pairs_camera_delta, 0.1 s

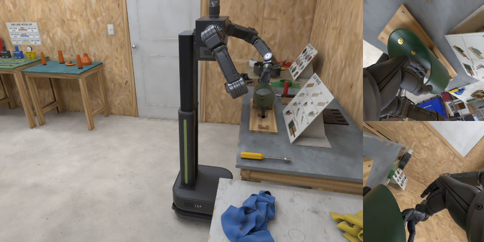R 462 -270 1776, 98 -4 18, -17 -61 78, 10, tips 12 23 105, 13 55 105, 5 37 63, -8 34 56, -18 33 50. L 552 -243 1704, -24 54 -81, 12 -81 -57, 30, tips 13 -18 105, 18 -60 106, 4 -61 105, -11 -61 102, -23 -63 91. Base. Camera 1595, -3 -90 -43

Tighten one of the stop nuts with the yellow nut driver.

R: position x=+0 y=+0 z=+0 grip=+1 index index_x=-1 index_y=+1 index_z=+0 middle middle_x=+0 middle_y=+0 middle_z=+0 ring ring_x=+0 ring_y=+0 ring_z=+0 little little_x=+0 little_y=+1 little_z=+0 | L: position x=+5 y=-10 z=+16 rotation rx=-0.1 ry=+0.0 rz=+0.1 thumb thumb_x=+0 thumb_y=+0 thumb_z=+0 index index_x=+0 index_y=+0 index_z=+0 middle middle_x=+0 middle_y=-1 middle_z=+0 ring ring_x=+0 ring_y=-1 ring_z=+0 little little_x=+0 little_y=+0 little_z=+0 | base forward=+0 left=+0 turn_left=+0.0
